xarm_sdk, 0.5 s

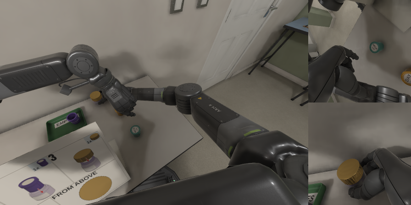R 574 212 27, -9 84 -53, 99 11 1, 40, tips 15 8 124, 14 81 125, 6 45 63, -10 43 56, -22 42 51. L 379 34 181, 47 -25 -85, 86 36 37, 62, tips 15 6 124, 15 -99 125, 6 -43 74, -10 -40 66, -22 -39 60. Base. Camera 90 -14 566, 58 -13 -81, -21 -98 1
right.set_servo_cartesian([574.0, 211.7, 27.4, 178.9, -58.1, 97.2])
right.set_gripper_position(355)
right.move_thumb(15.4, 7.6, 124.1)
right.move_index(13.6, 80.8, 125.4)
right.move_middle(6.3, 44.7, 63.4)
right.move_ring(-10.0, 42.9, 56.3)
right.move_little(-22.1, 42.0, 50.9)
left.set_servo_cartesian([379.1, 34.2, 180.9, 156.4, 22.3, 103.2])
left.set_gripper_position(553)
left.move_thumb(15.3, 6.1, 124.5)
left.move_index(14.9, -99.2, 125.5)
left.move_middle(6.0, -43.3, 73.8)
left.move_ring(-10.2, -40.3, 66.0)
left.move_little(-21.8, -38.9, 59.7)
base.move(0.0, 0.0, 0.0)

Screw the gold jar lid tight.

right.set_servo_cartesian([579.5, 164.4, 46.4, 179.1, -57.9, 96.4])
right.set_gripper_position(450)
right.move_thumb(15.4, 2.1, 124.2)
right.move_index(14.6, 91.8, 125.4)
right.move_middle(6.3, 43.9, 73.1)
right.move_ring(-9.9, 39.9, 64.0)
right.move_little(-21.0, 39.8, 57.0)
left.set_servo_cartesian([378.9, 34.0, 181.0, 156.4, 22.2, 103.2])
left.set_gripper_position(554)
left.move_thumb(15.4, 6.0, 124.5)
left.move_index(15.4, -99.8, 125.5)
left.move_middle(6.0, -43.6, 73.4)
left.move_ring(-10.3, -40.0, 65.6)
left.move_little(-21.5, -38.8, 59.7)
base.move(0.0, -0.1, 0.0)
